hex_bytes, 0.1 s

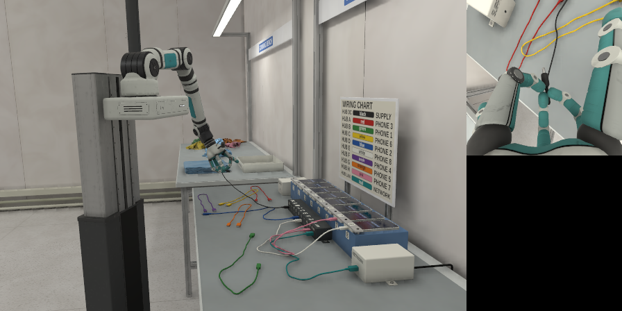R -45 401 2013, 50 85 -17, -81 53 26, 9, tips 0 -11 132, 110 -36 131, 9 11 133, -9 9 133, -110 -35 131. Base. Camera 1366, 0 16 99, 100 3 0

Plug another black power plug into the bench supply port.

83279C8B480E76472AF49800800800800800800800800800800800800800800800800800800
